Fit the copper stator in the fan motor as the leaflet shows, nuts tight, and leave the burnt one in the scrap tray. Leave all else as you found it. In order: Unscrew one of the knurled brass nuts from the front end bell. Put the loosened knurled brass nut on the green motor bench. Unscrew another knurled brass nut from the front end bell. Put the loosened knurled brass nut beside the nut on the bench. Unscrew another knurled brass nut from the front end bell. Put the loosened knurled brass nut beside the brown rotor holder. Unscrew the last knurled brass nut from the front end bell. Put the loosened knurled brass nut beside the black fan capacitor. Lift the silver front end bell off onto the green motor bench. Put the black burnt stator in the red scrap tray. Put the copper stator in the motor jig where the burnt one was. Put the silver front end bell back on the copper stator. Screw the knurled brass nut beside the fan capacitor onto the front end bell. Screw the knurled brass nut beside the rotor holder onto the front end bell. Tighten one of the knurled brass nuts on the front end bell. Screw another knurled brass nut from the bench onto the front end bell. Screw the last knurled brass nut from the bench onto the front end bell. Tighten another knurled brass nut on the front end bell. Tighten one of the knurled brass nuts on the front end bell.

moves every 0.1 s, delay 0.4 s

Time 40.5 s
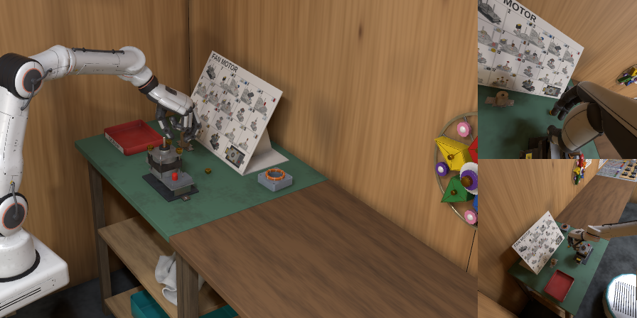C530 R456768763500600500600500507029t526544675i534595678m509595678r486557594l469555584e367680673

Rt496506499
R501499497t496508499
Rt495509498
Rt495510498
R503499495t495510498
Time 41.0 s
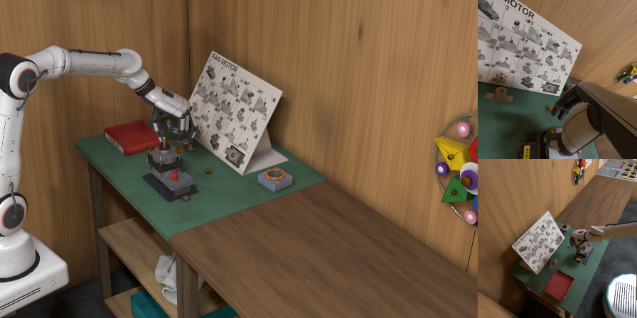C530 R455768760500600500600500507043t524531678i534595678m509595678r486557594l469555584e365678670

R506498491t495511498
R510498489t495512497
R514498490t497514497
R513498496t501514498
R510499502t503510499
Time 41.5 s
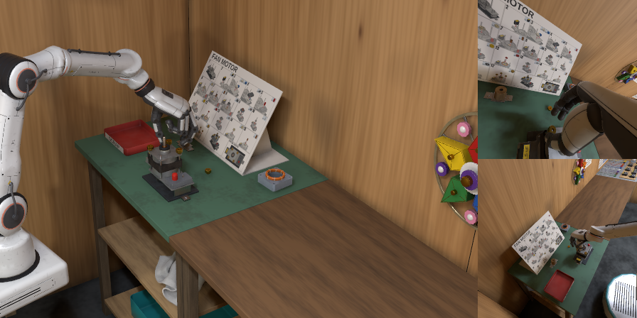C530 R455769759500600500600500506042t522532677i534595678m509595678r486557594l469555584e364678670

R504500508t503499500
R499499511t503493501
R495499511t502492502
R493499512t504489503
R490499510t505486503
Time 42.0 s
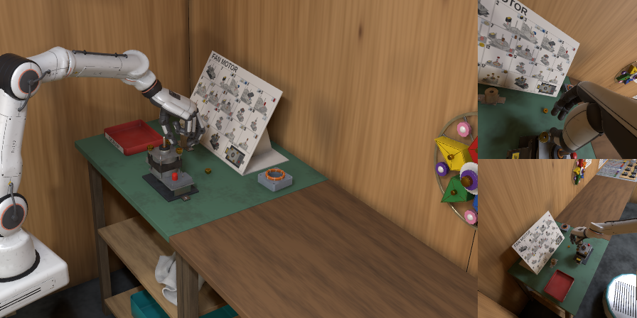C530 R461768757500600500600500506027t519547675i534595678m509595678r486557594l469555584e366679670

R486500507t505484503
R484500502t505480504
R486501496t501477504
R494501490t498486502
R501500488t497502500
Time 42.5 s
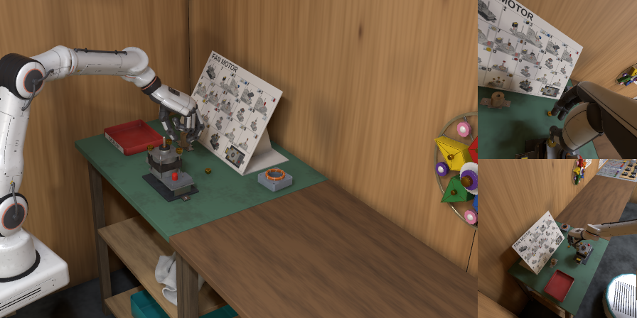C530 R459768762501600500600499507024t521550674i534595678m509595678r486557594l469555584e367680673

R504499487t497509499
R505499487
R508498489t498509498
R512498491t498511498
R513498496t499513498
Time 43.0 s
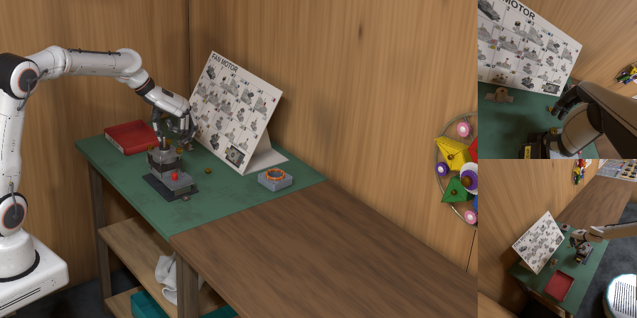C530 R455768760500600500600500507044t523530678i534595678m509595678r486557594l469555584e365679671

R511499503t502513498
R505499508t503510498
R499499511t504506499
R495499513t505502500
R494499513t506497501
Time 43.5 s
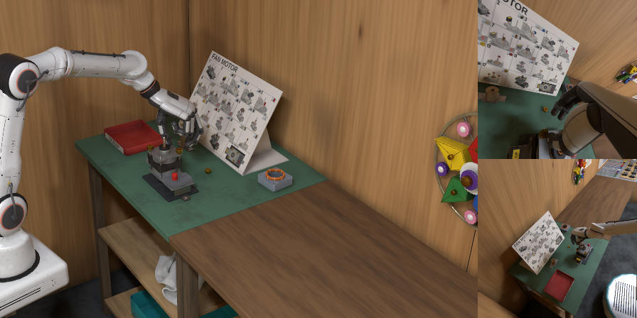C530 R460768756500600500600500507037t518537676i534595678m509595678r486557594l469555584e365678669

R491499511t507492502
R487500507t505489503
R485500503t503486504
R488500497t499484504
R495500491t497489502
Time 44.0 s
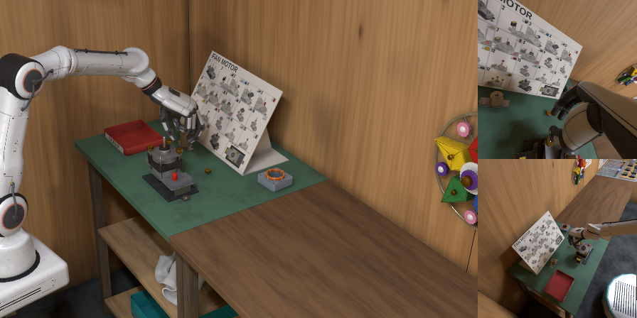C530 R460768761500600500600500507024t521550674i534595678m509595678r486557594l469555584e367680673

R501499488t496498500
R504498487t496502499
R505499487t496505499
R508499488t495508498
R513499490t495511498
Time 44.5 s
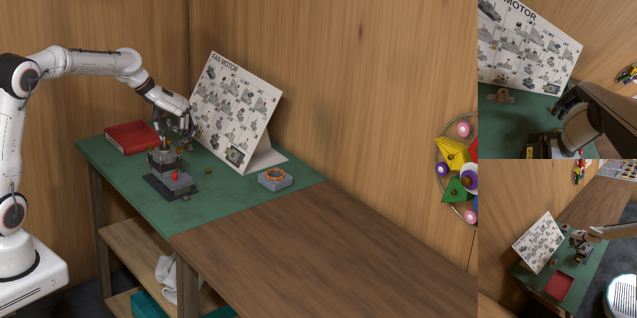C530 R455768761501600500600499506041t525533678i534595678m509595678r486557594l469555584e365679672

R514498496t497513498
R511498503t501512498
R504499508t502509498
R498500511t504504499
R495499512
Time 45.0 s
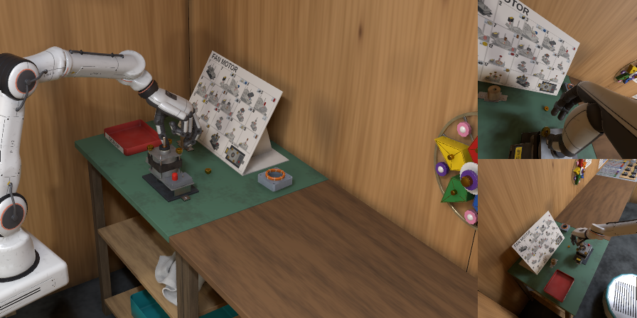C530 R459768756500600500600500506041t518533677i534595678m509595678r486557594l469555584e365678669

R494499512t507496502
R491499511t507492503
R487500508t506488503
R485500503t504485504
R487500496t501482504
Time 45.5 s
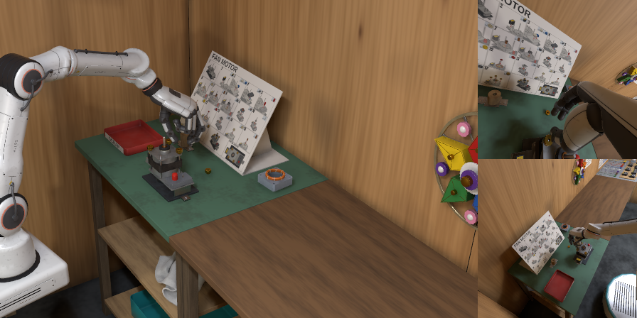C530 R460768760500600500600500507025t517549673i534595678m509595678r486557594l469555584e367679672

R495500490t498489502
R501500488t497499500
R503499490t497504499
Rt496506498
Rt495508498
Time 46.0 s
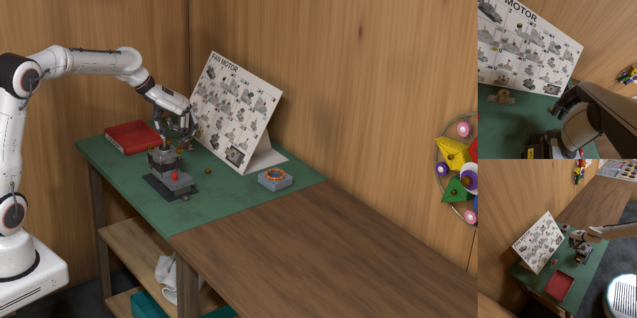C530 R455768762501600500600499506039t525535678i534595678m509595678r486557594l469555584e366679673

Rt495509498
Rt494510498
R502498496t494511498
R505498492t495512498
R508498489t495513498
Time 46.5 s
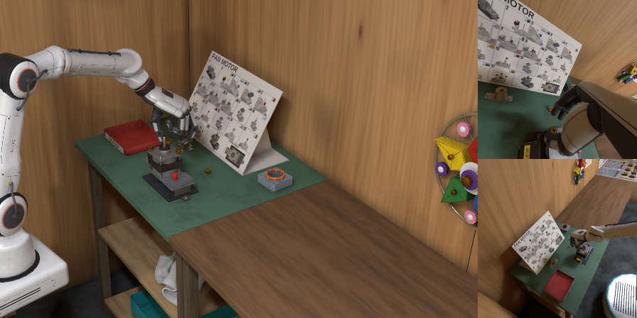C530 R455768760500600500600500506042t524532677i534595678m509595678r486557594l469555584e365678670

R512498489t496514497
R514498494t500515497
R512499500t503510498
R507499505t504504500
R501499509t503494502
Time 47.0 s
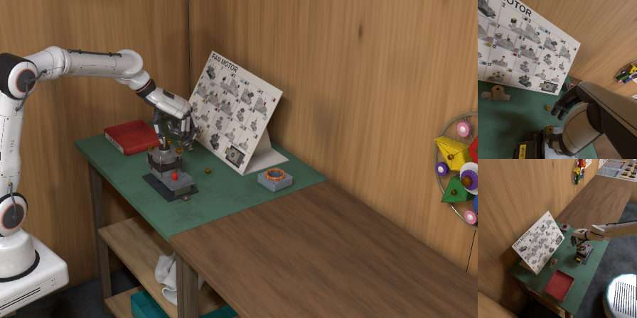C530 R456768757500600500600500506039t516535677i534595678m509595678r486557594l469555584e364678669

R496499511t503491502
R494499512t503490502
R491500511t505488502
R487500508t505485503
R484501505t505482504
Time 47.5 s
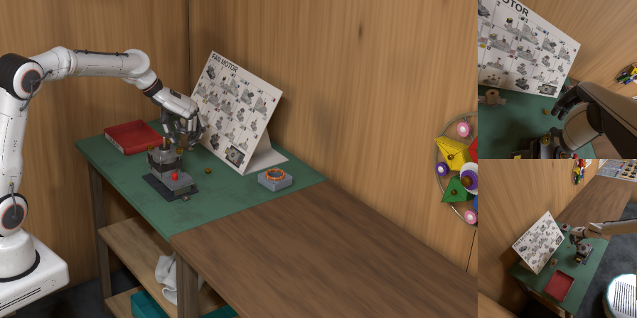C530 R461768758500600500600500506027t517547675i534595678m509595678r486557594l469555584e367679671

R485501499t502478504
R491500492t498482503
R499499489t497499500
R503499487t497507499
R504499487t498509499
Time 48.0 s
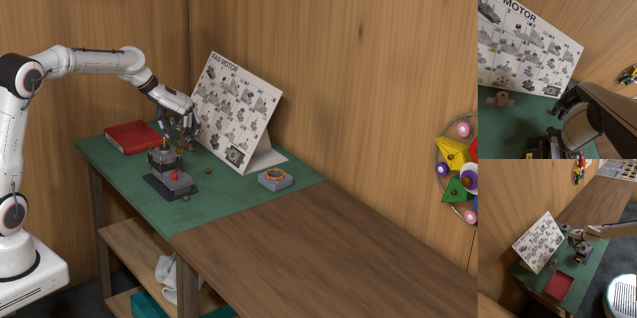C530 R456768763500600500600500507036t525538677i534595678m509595678r486557594l469555584e367680673

R506499488t498508499
R511499490t498510498
R514499493t498512498
R513498500t500514498
R508498506t503512498
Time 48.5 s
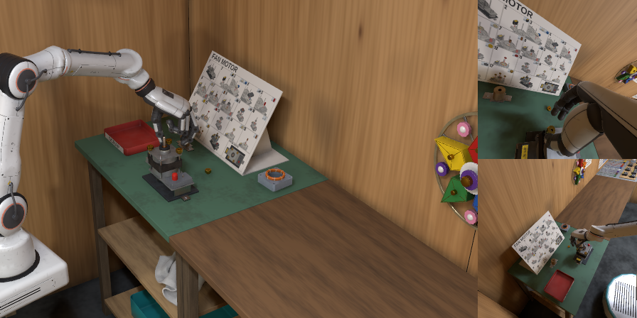C530 R456768758500600500600500506044t523530678i534595678m509595678r486557594l469555584e364678670

R501499510t504508499
R496500512
R494499512t504497501
R492500511t504493502
R488501508t503490502
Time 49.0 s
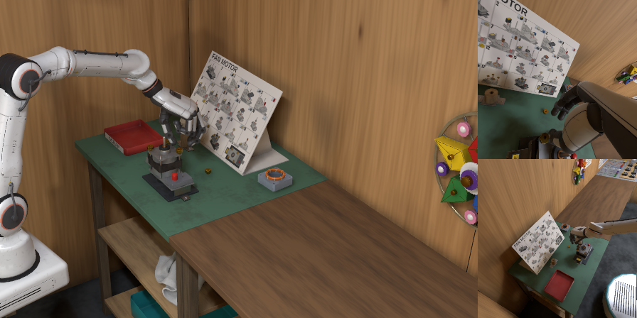C530 R461768757500600500600500507030t519544675i534595678m509595678r486557594l469555584e366679670

R486501504t500487502
R488499497t497488502
R493498492t497492501
R499499489t497495501
R503499488t497498500
